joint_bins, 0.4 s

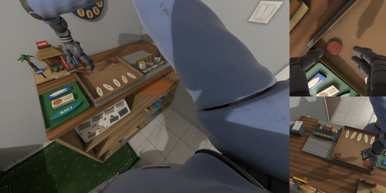R joints 120 -13 -120 64 -71 42 -87, 821 263 75, 0 -3 -100, -29 -96 3, 79, tips 0 -51 177, 15 49 178, -15 50 178. Torso joints 462. Base. Camera 133 -19 456, 65 -15 -74, -23 -97 0

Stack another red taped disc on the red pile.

123 133 129 137 132 119 133 131 128 128 128 128 128 128 128 128 128 128 128 128 128
